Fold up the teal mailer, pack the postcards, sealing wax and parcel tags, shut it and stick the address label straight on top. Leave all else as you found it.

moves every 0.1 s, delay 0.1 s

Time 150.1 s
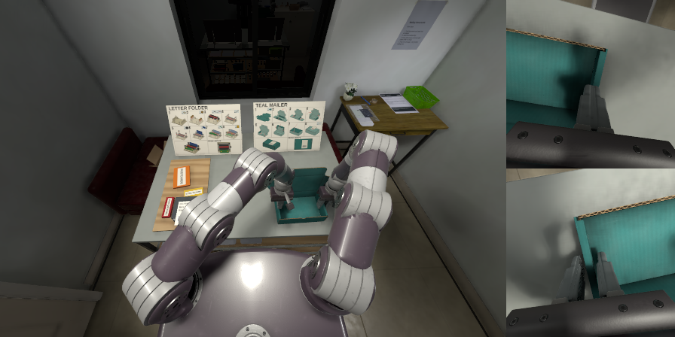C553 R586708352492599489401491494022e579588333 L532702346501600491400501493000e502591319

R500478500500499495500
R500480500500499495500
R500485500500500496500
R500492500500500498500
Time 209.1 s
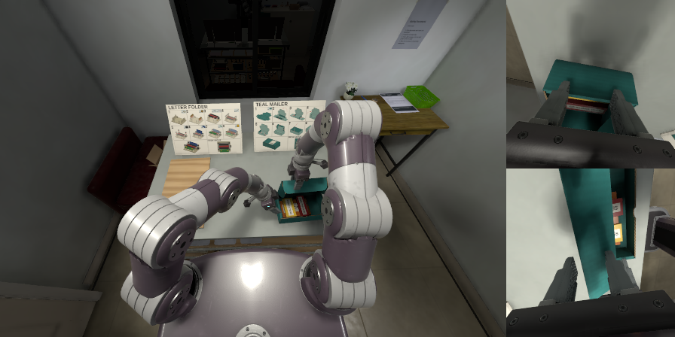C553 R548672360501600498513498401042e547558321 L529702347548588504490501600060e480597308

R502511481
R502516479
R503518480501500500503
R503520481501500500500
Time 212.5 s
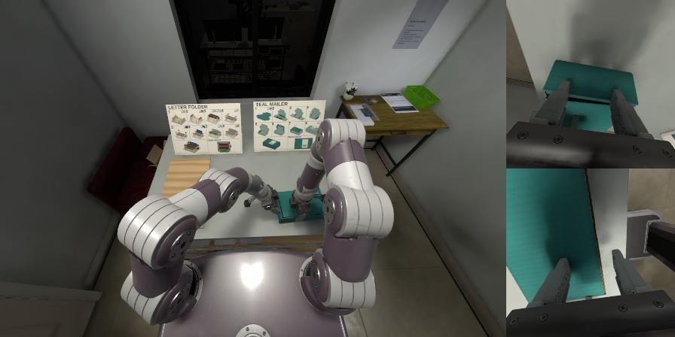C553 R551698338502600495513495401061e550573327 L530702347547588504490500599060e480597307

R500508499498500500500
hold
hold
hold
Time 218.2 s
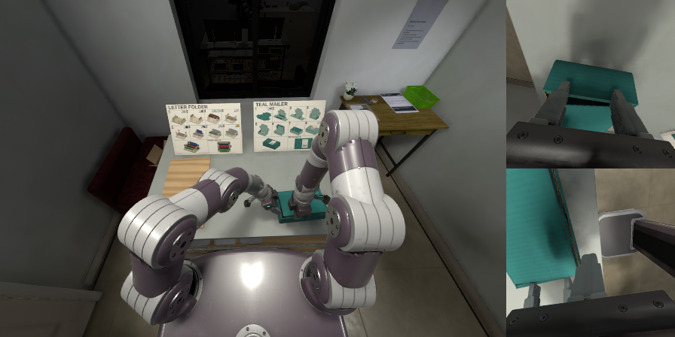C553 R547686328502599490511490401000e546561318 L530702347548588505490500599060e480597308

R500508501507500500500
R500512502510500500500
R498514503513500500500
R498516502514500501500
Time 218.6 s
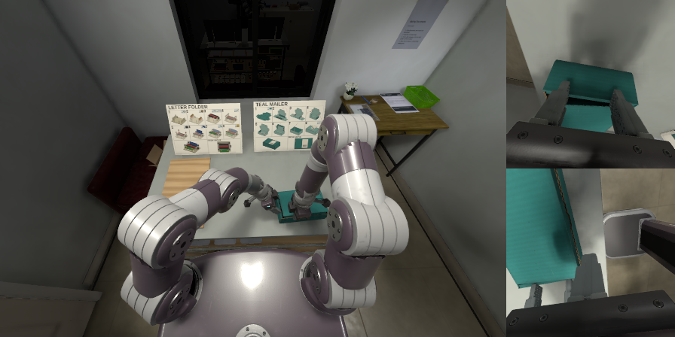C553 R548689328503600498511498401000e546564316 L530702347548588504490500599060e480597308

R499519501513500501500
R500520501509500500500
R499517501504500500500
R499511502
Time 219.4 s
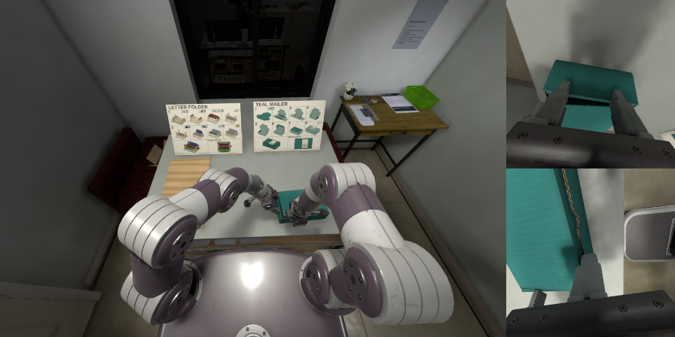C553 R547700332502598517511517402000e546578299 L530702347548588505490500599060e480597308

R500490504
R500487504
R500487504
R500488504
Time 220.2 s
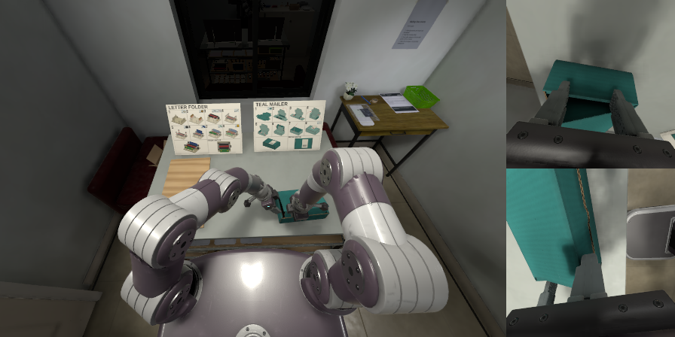C553 R547691335502599517511517402000e546569302 L530702347548588505490500599060e480597308

R500491501
R501494497
R501497493
R501500489
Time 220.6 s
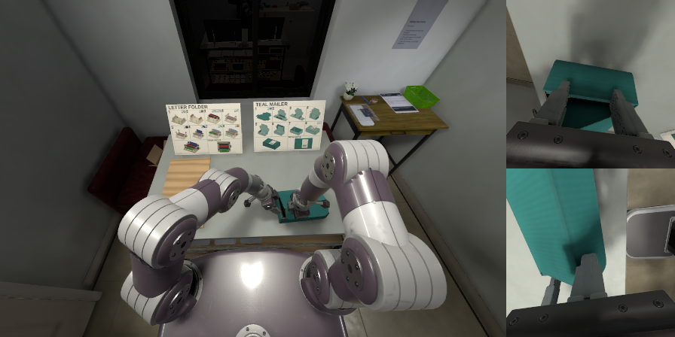C553 R547687335502598517511517402000e546565302 L530702347548588505490500599060e480597308

R501500488
R501500489
R501500492
R501500495
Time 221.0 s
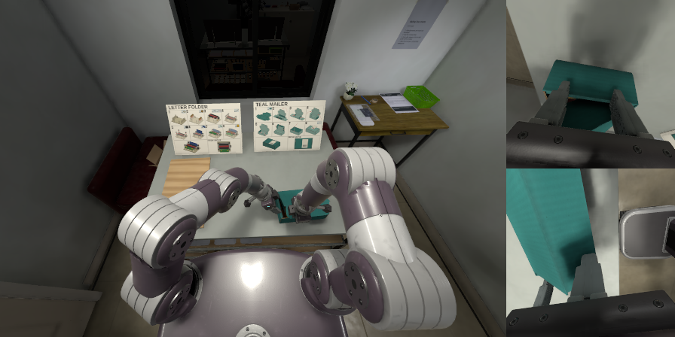C553 R547687330502598517511517402000e546565297 L530702347548588505490500599060e480597308

hold
hold
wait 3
R500500501
hold
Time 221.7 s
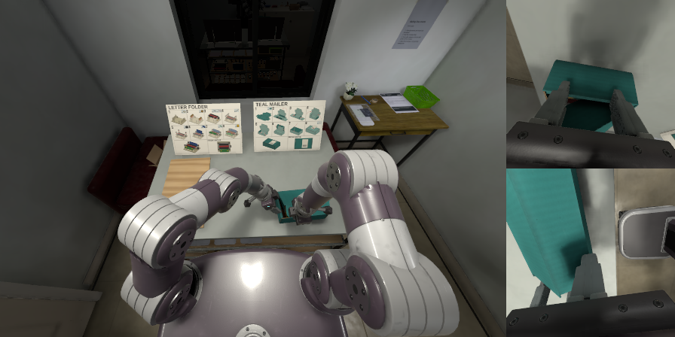C553 R547687329502598517511517402000e546565296 L530702347548588505490500599060e480597308

hold
hold
R501499497499500500500
R501500493497500500500
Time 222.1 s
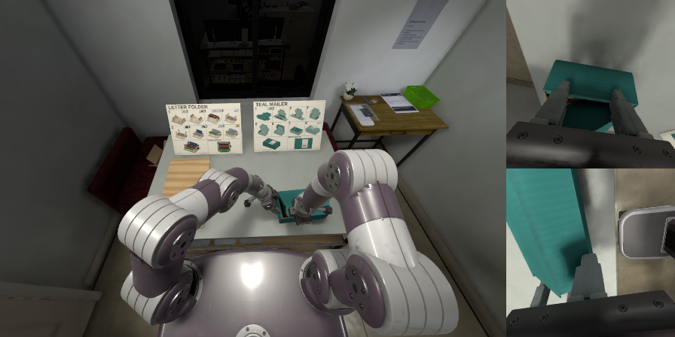C553 R547687329502599517511517402000e546565296 L530702347548588505490500599060e480597308

R502503490493500501500
R502506489491500501500
R501505497492500500500
R499502506493500500500
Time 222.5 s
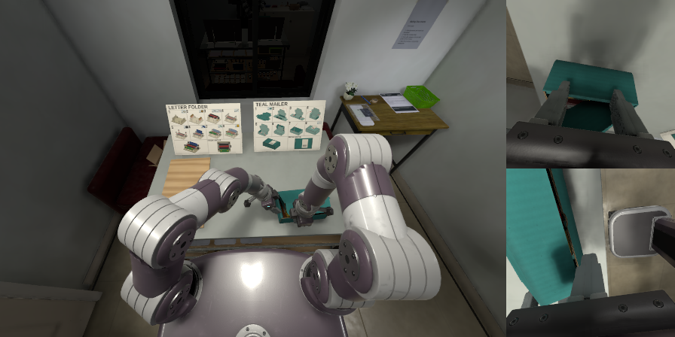C553 R548689325501600507511507401000e547564304 L530702347548588505490500599060e480597308

R499493509494500500500
R501485510495500500500
R502480511496500499500
R502480512496500499500
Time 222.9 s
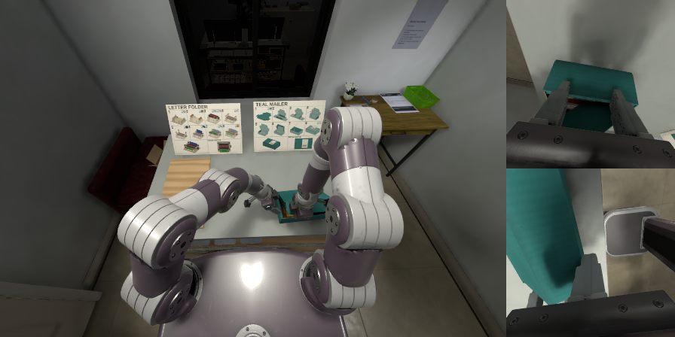C553 R548685328502600499511498401000e547560318 L530702347548588505490500599060e480597308

R501480514497500499500
R500479516498500500500
R501479518
R501480520500500500500
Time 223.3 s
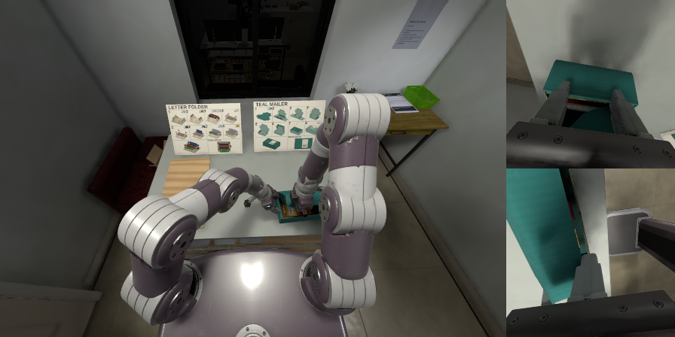C553 R548676334502600494511494401000e547553319 L530702347548588505490500599060e480597308

R500482521
R500483522
R500485524501500500500
R500487525503500500500
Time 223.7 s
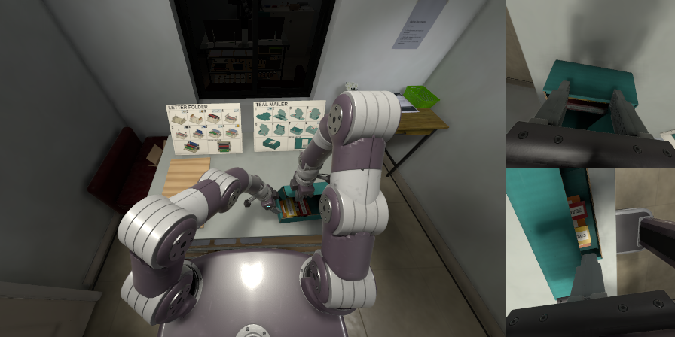C553 R548669342502600494511494401000e547550315 L530702347548588505490500599060e480597308

R500489525504500500500
R500490525505500500500
R500491526505500500500
R500493526505500501500
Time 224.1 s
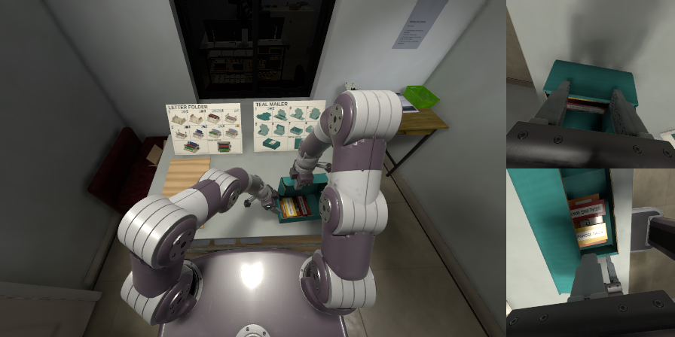C553 R548664353501600499512499401000e547550315 L530702347548588505490500599060e480597308

R500495526506500501500
R500497526506500500500
R499498527505500500500
R499500527505500500500
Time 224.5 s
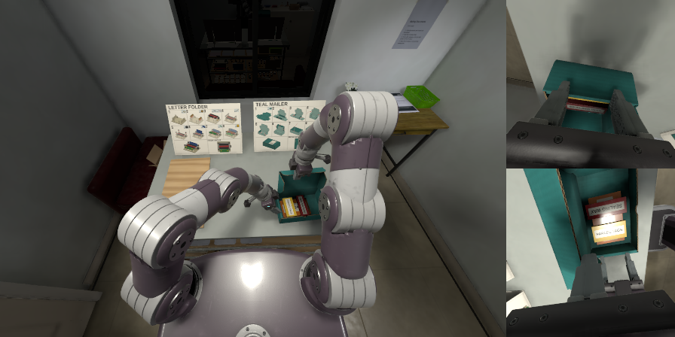C553 R548662364501600507512507401000e547551316 L530702347548588505490500599060e480597308

R499501522504500501500
R499501515503500501500
R500500508502500500500
hold
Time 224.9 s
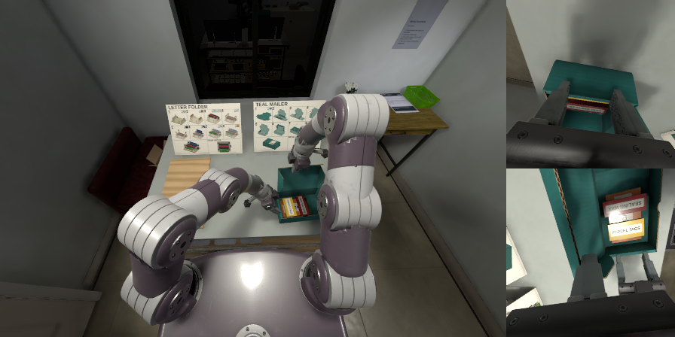C553 R547662372500599511512511401000e547554320 L530702347548588505490500599060e480597308

hold
hold
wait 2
R499500499
hold
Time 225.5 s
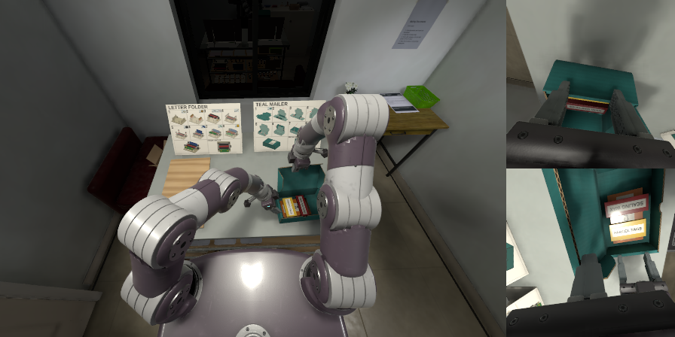C553 R547662373500599512512512401000e547554320 L530702347548588505490500599060e480597308

R500499499
R500499499
hold
hold
R500500504
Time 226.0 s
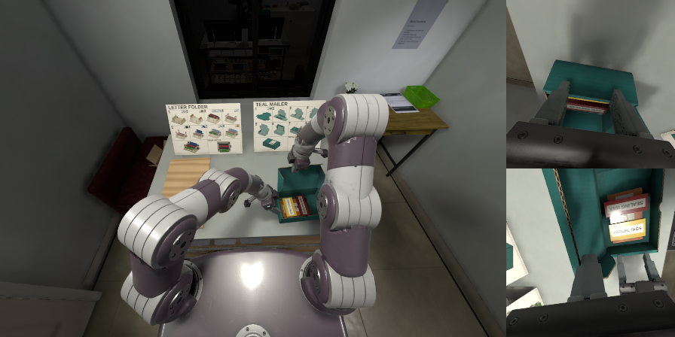C553 R547662372500599512512512401000e547554320 L530702347548588505490500599060e480597308

R500501505
R504501492499500500500
R508501475498500499500
R512500461497501499500
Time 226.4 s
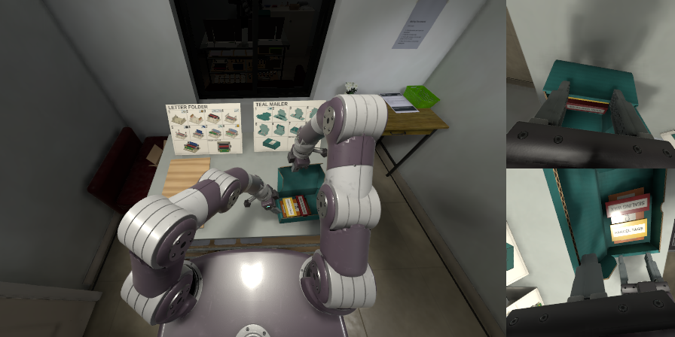C553 R548663372500599511512511401000e547554320 L530702347548588505490500599060e480597307

R515499452497501499500
R516499449496500499500
R517502450495499499500
R520513458495500499500
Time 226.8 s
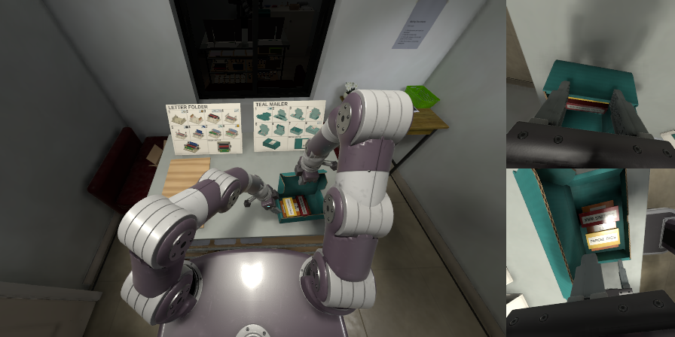C553 R553663354502600508511507401000e550548312 L530702347548588505490500599060e480597308

R522525467495500498500
R523536482495500498500
R522543494496500499500
R521545500496500499500
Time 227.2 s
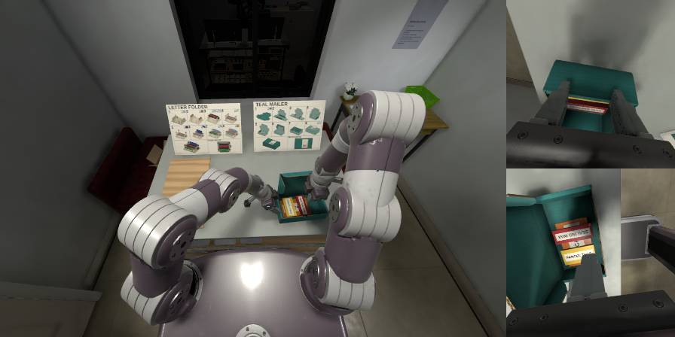C553 R562673340503600501511501401000e556551315 L530702347548588505490500599060e480597308

R520543501497500498500
R516533502498500498500
R510521501499500499500
R505509501
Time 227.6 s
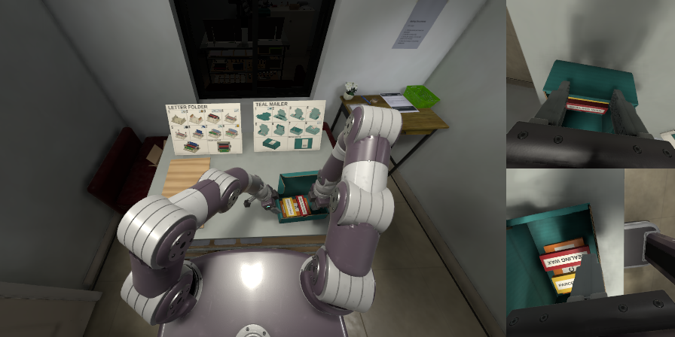C553 R571691340505600496511495401000e563566327 L529702347548588505490500599060e480597307

hold
R500499501
hold
hold
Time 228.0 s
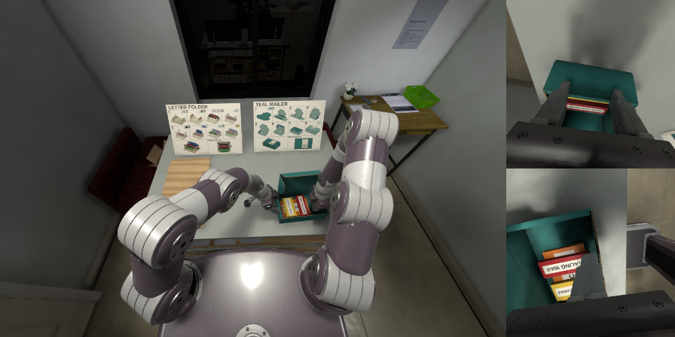C553 R572693341505600496511495401000e565569328 L530702347548588505490500599060e480597308

hold
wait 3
R500504501
R501510503499500500500
R502518505499500501500
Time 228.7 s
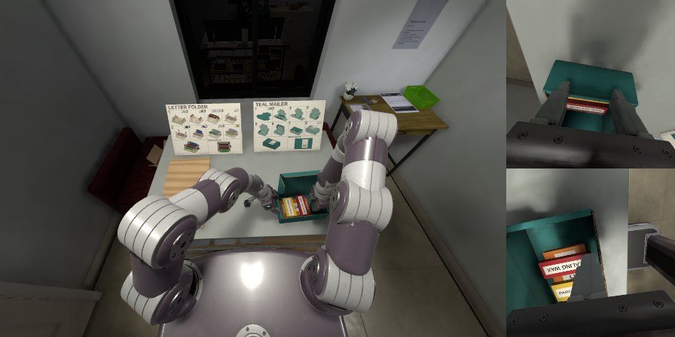C553 R572694341506600496511495401000e565569329 L530702347548588505490500599060e480597308

R502524507499500501500
R501526510
R500525512
R499519508500500500500
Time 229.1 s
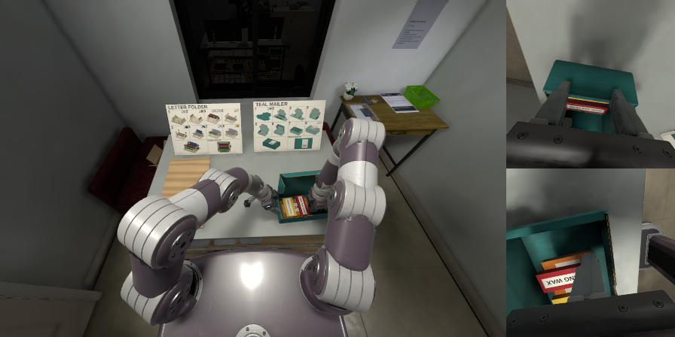C553 R573705345504600494511493401000e566579334 L529702347548588505490500599060e480597308

R499514503
R500511501
R500510500
R500507500
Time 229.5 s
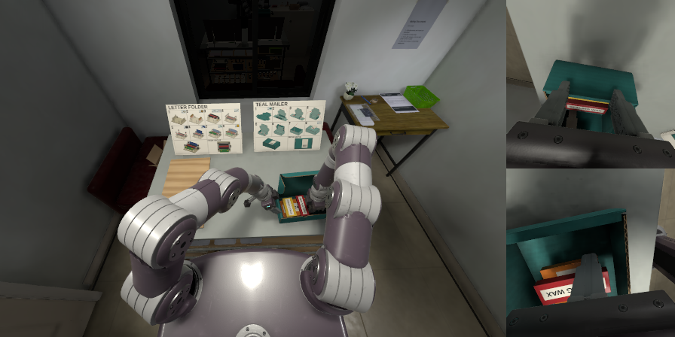C553 R573711347504600493511493401000e566586337 L530702347548588505490500599060e480597308

R500504499
R501503499
R503503500
R506503500
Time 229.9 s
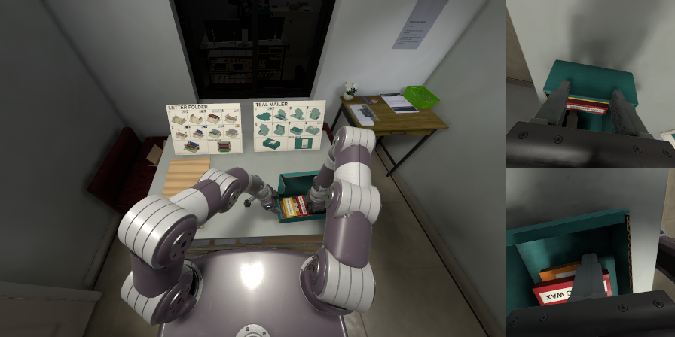C553 R573712347504600494512494401000e567588337 L530702347548588505490500599060e480597308

R509503501499500500500
R510503501
R509503502
R507503501
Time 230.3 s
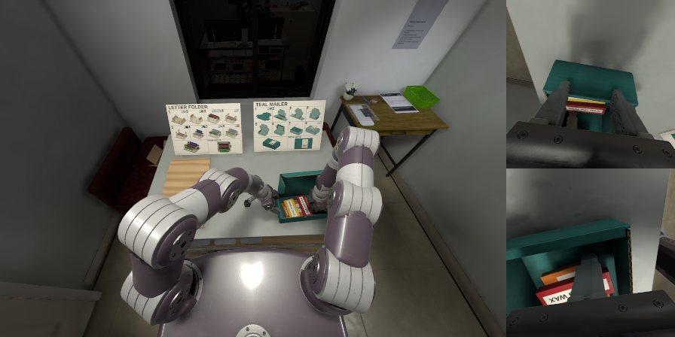C553 R576712347504600494512493401000e569588337 L530702347548588505490500599060e480597308

R505503501
hold
hold
hold
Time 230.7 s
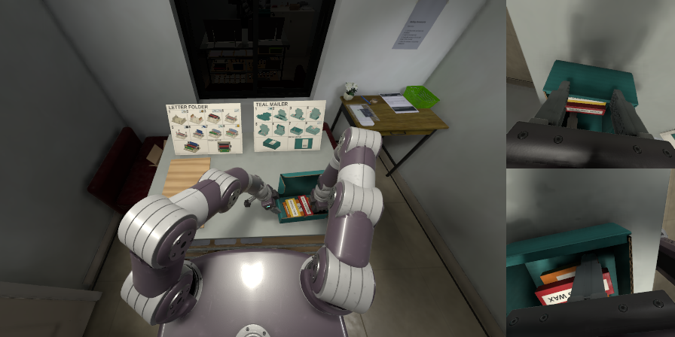C553 R578712348503600494512493401000e571588336 L530702347548588505490500599060e481597308

R502498500
R501491500
R496481500
R488475499500500500500
R477480497
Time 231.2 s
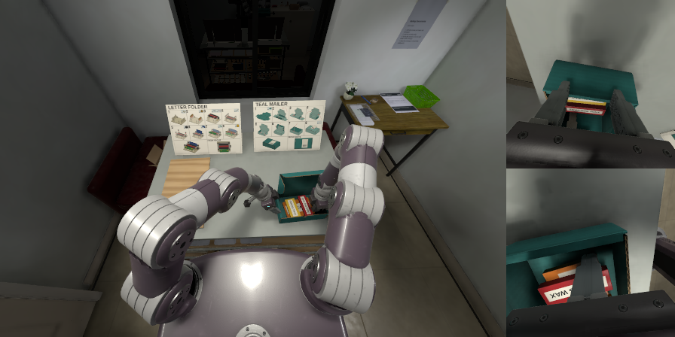C553 R577709347504600493512493401000e569584335 L529702347548588505490500599060e480597307

R469490496
R466496496499500501500
R467497495
R474497496
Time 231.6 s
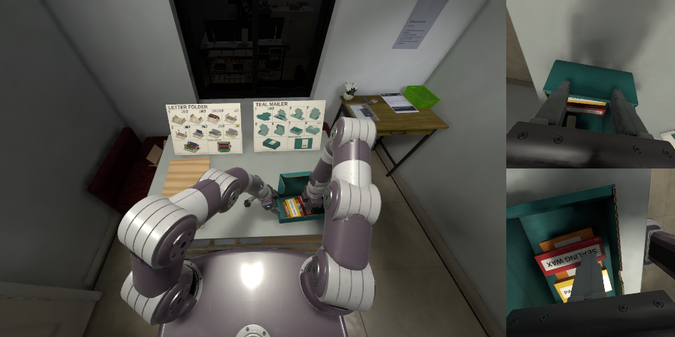C553 R565703346503600493512493401000e560579335 L530702347548588505490500599060e480597308

R483498497
R492499498
hold
hold
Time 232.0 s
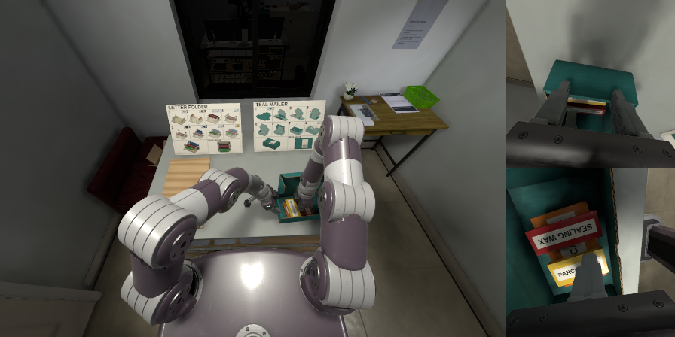C553 R557702345503600493512493401000e554577335 L530702347548588505490500599060e480597308

hold
hold
R498493495 L496498497499500498500
R497484490 L492489498500500495500
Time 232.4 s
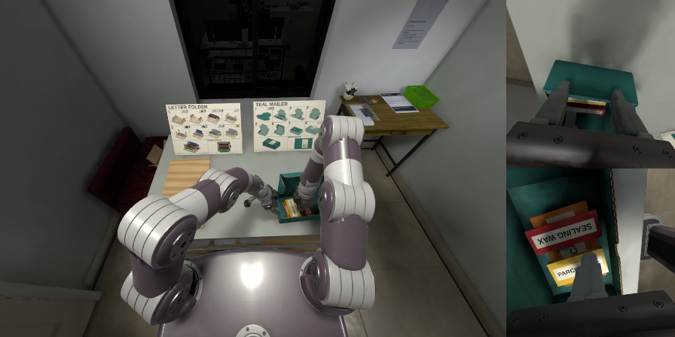C553 R557702345503600493512493401000e554577335 L530702347548588505490500599060e480597308

R496470486 L489475506501501489500
R495458484 L486465515501501485497
R494452489 L487463525501500483500
R493450496500500500510 L490466531502500483500
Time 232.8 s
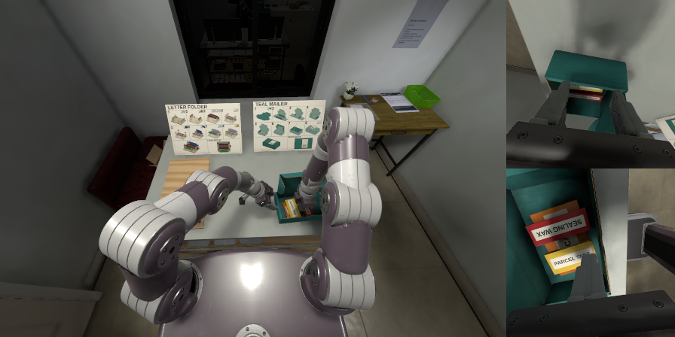C553 R556691340502600493512493401000e552566328 L525693350560580505491501600057e472595305

R493449503501500500509 L494474527502500486500
R493449507502500501514 L496483518501500490500
R493450510503500501500 L498491508
R492454515505500501513
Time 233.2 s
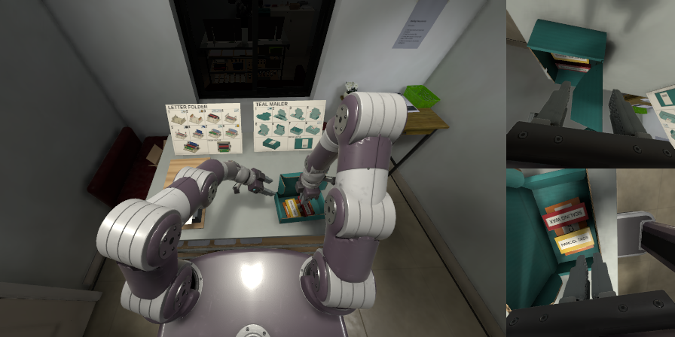C553 R553669340502600496512496401020e550549313 L523682361575566506491501600057e466596308

R491467529505500501500e497489485 Le501495506
R491483542505500501509e496504508
R492496551505500500500
R493502550505500500500
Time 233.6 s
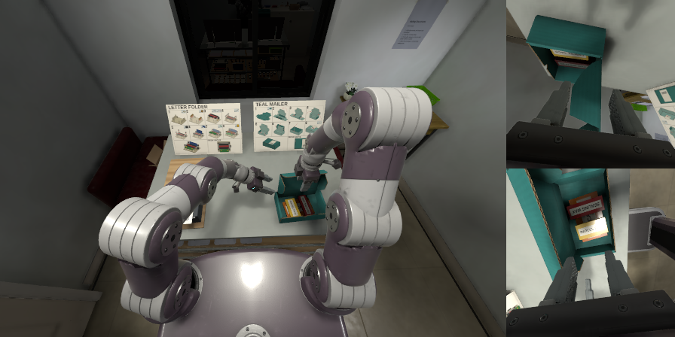C553 R550655352501600503512503401042e548544307 L523681362575566506491501600057e466595311

R494505538
R496504523503500501500
R498502511
hold
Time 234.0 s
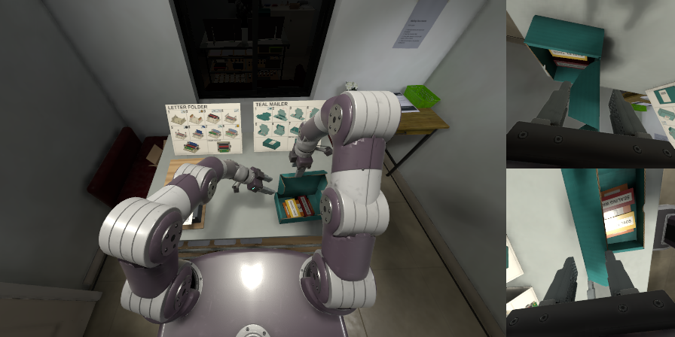C553 R547657368500600507512507401042e547550314 L523682361575566506491501600057e466595310

hold
hold
hold
hold
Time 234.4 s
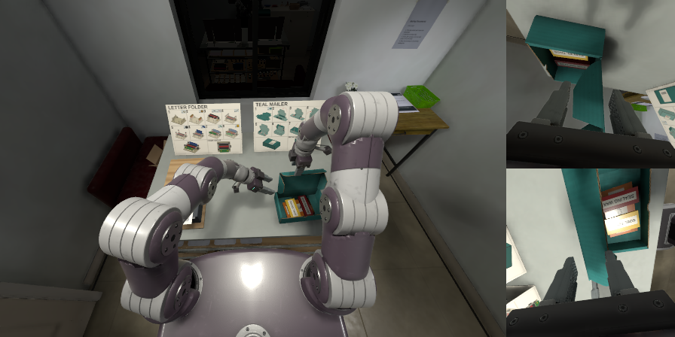C553 R547657369500600509512508401042e547551316 L523682361575566506491501600057e466595310

hold
R499500498
hold
hold
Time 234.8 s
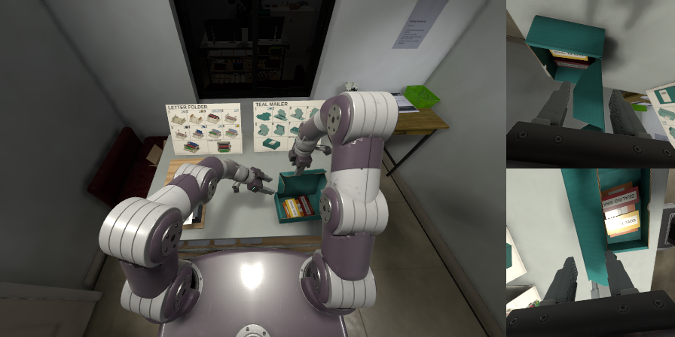C553 R547657369500600509512509401042e547551315 L523682361575566506491501600057e466595310

hold
L502499501
L505499503
L510499507
L514499510
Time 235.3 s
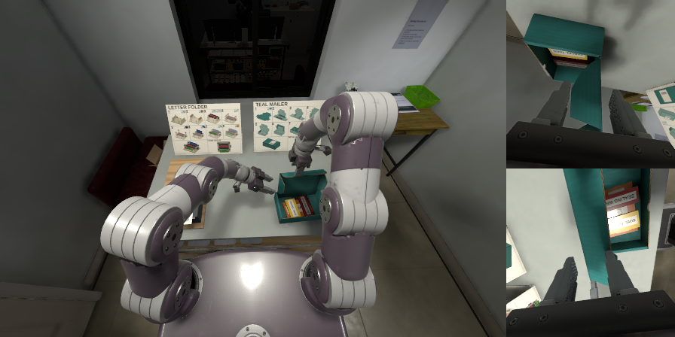C553 R547657369500600509512509401042e547551315 L524682362575566506491501600057e466595311

L517500508500499500500
L519501506
R500499498 L520502503501500499500
L520503501501500498495
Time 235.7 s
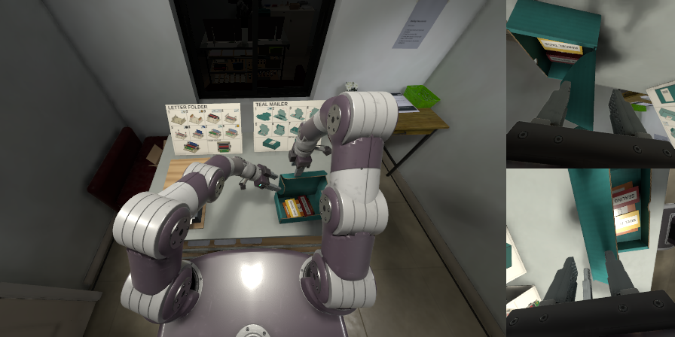C553 R547657369500600509512509401042e547551315 L531682366575566507490501599057e470598313

L520503500
L518502500500501499483
L512501498500503499500
L505500497500504499500
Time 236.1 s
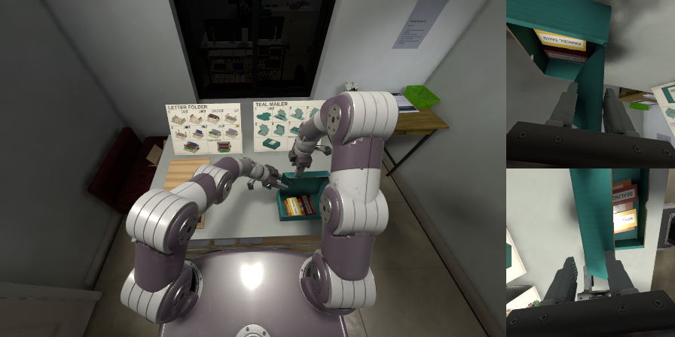C553 R547657369500600509512509401042e547551315 L539684367576564506491501600035e475601314

L501499497
hold
hold
L499499499500500500490
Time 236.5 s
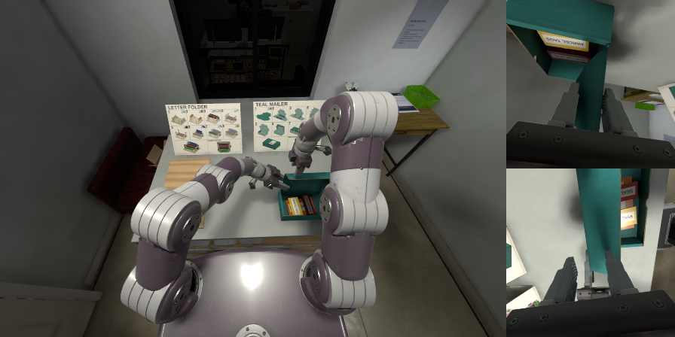C553 R547657369500600509512509401042e547551315 L541684366577564503495501600035e475602315

L499499499500500500490
L499499499500500500490
L499499499501500500490
L500499499501500500492
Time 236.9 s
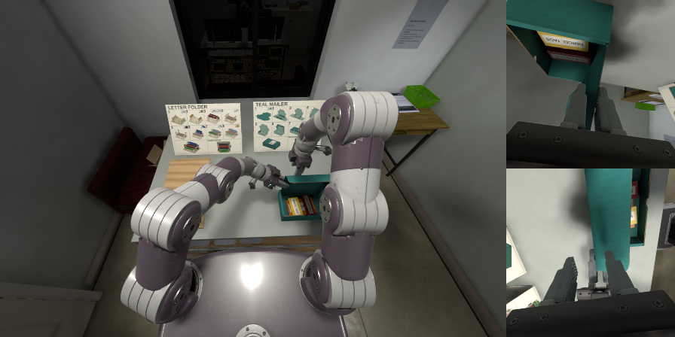C553 R547657369500600509512509401042e547551315 L541684366577564503495501600017e475602315

L500499499500500500492
hold
hold
hold
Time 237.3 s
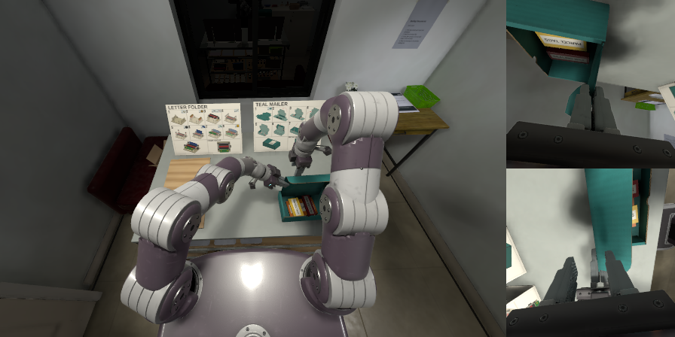C553 R547657369500600509512509401042e547551315 L541684366577564503495501600008e475602315

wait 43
R502500497500501500500
R505502494499502500500
R508505490498502499500
R510508488497503499500
R507513489496502499500
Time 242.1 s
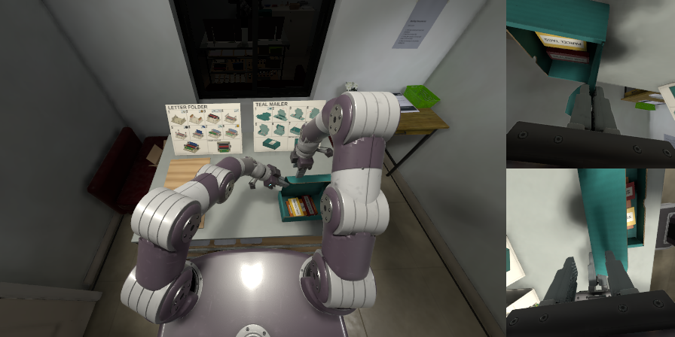C553 R549659367501600507509507401042e548551315 L541684366577564503495501600008e475602315

R503518490494501500500
R500521493495500500500 L499499499
R500520495496500499500
R499516497
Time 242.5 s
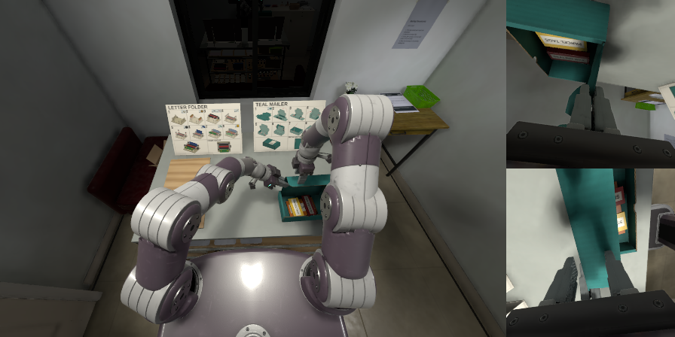C553 R551666364501600500507500400042e549555320 L541684366577564503495501600008e475602315

R499511499
hold
hold
hold
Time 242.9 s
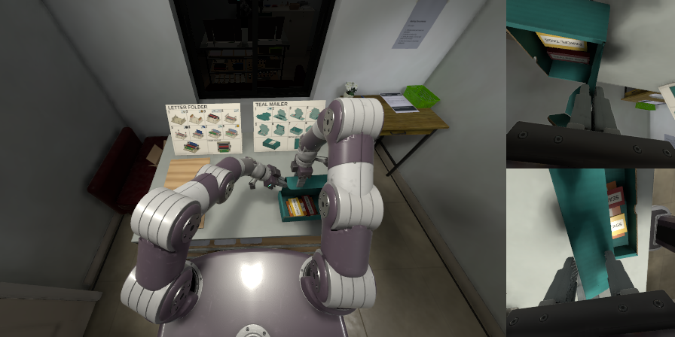C553 R551671363502600498507498400042e549558323 L541684366577564503495501600008e475602315

L499499500500500500540
L499499499500500500540
R499500499 L499499499500500500540
L500499499500500500513
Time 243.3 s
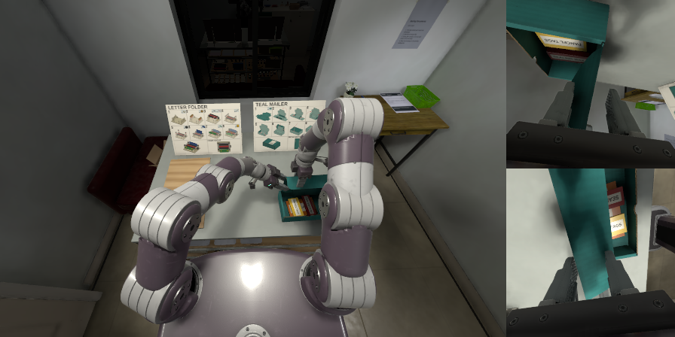C553 R551671363502600498507498400042e549558323 L541684366577564503495501600048e475602315

L500499499
hold
L497498498500500501500
L491497498500500503500
